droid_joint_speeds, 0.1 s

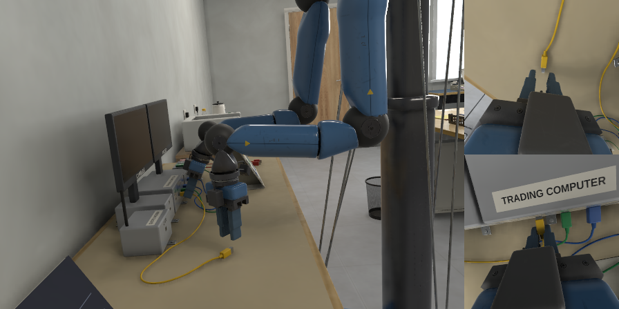R joints -6 2 87 -3 -65 7, 537 -174 43, 41 1 -91, 1 -100 0, 14. L joints -2 -9 104 0 -95 49, 377 208 55, 0 0 -100, 74 -67 0, 26. Torso joints 746. Base. Camera 309 1036 411, 5 -98 -20, -100 -4 -9

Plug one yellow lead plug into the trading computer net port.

[0.01, 0.11, -0.14, 0.00, 0.02, -0.01, 1.00, 0.00, 0.02, -0.03, 0.00, 0.00, 0.00, 0.73, 0.000, 0.000, 0.000, 0.00]
